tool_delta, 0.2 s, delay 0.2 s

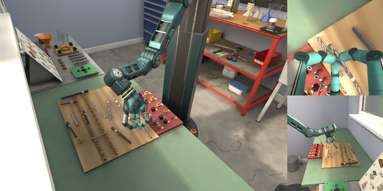R -12 601 580, 17 98 -11, -86 20 47, 6, tips 0 -8 137, 15 9 137, -8 4 137. Base. Camera 657, 1 60 80, 100 -1 0

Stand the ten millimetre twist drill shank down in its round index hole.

R463505437551557514494t500504497i493496496m506497495 B500500500
